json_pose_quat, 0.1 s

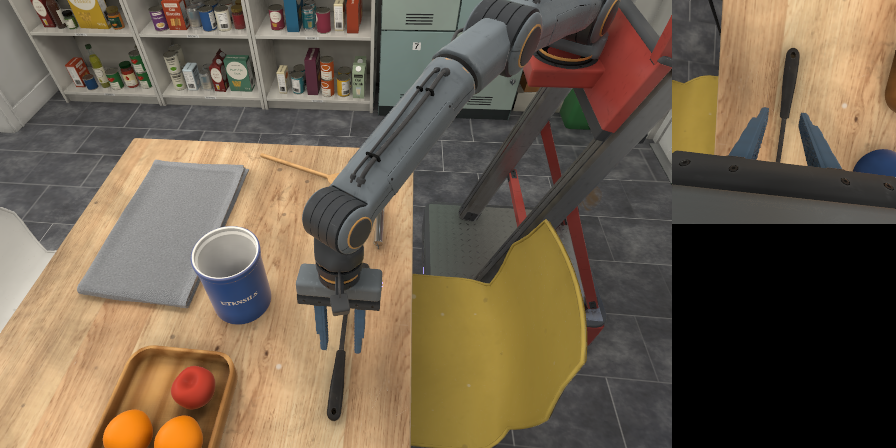R 518 721 61, 0 17 -99, 100 -1 0, 48. Camera 452 1080 779, 11 -66 -74, -99 -12 -4
{"arm": {"position": [0.518, 0.721, 0.061], "rotation": [0.061, -0.707, -0.702, -0.058], "gripper": 0.048}}

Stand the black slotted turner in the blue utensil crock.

{"arm": {"position": [0.518, 0.723, 0.053], "rotation": [0.061, -0.708, -0.702, -0.058]}}
